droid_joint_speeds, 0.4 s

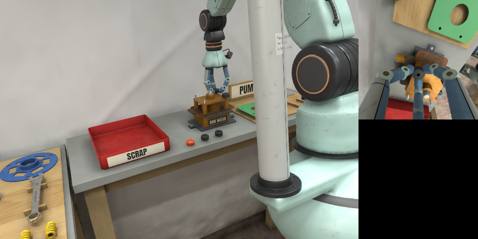R joints 0 20 107 0 46 -169, 454 -1 108, -1 0 -100, -98 20 0, 19, tips 0 -17 146, 16 9 146, -15 9 145. Torso joints 280. Base. Camera -411 515 408, 86 -35 -38, -41 -91 -9

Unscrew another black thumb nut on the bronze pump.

[0.00, 0.00, 0.00, 0.01, -0.01, 1.17, 0.80, 0.000, -0.051, 0.019, 0.052, 0.037, 0.026, -0.053, 0.030, 0.026, 0.000, 0.000, 0.000, 0.000]
